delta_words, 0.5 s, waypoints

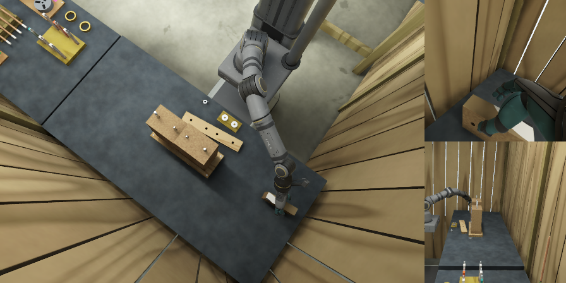R 312 1188 -42, 43 87 -25, -50 0 -86, 54, tips 12 5 104, 17 72 106, 3 73 105. Base. Camera 1296, 0 98 19, 100 0 0

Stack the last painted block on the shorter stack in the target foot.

R right 1 down 24 away 1 close 15t500507500i500493500m500491500 B500500500
